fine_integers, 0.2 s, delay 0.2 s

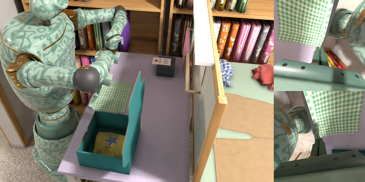R 318 -46 112, -26 -3 -97, 97 3 -26, 2. L 312 147 113, -25 -3 -97, -97 -4 25, 3. Base. Camera 675 -936 944, -12 74 -66, 99 17 0
31804,-4578,11229,-20636,-21261,3037,201,31221,14703,11287,21177,-20321,-2427,275,0,0,0

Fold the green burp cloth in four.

33893,-4603,10912,-20695,-21310,2904,374,33309,14822,11030,21107,-20431,-2325,453,1,1,3
